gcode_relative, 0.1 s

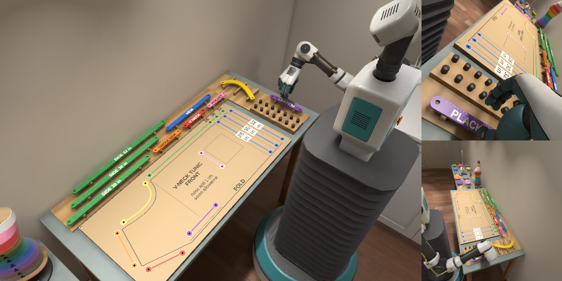R 408 -264 80, 0 4 -100, 0 100 4, 33, tips 15 23 124, 24 71 125, 6 71 125, -10 40 66, -21 39 59. Base. Camera -155 1017 1248, 42 -51 -75, -77 -64 0

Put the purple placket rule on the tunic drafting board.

G91 G1 X-0.8 Y-0.2 Z-8.8 A0.0 B0.0 C0.0 S32.9
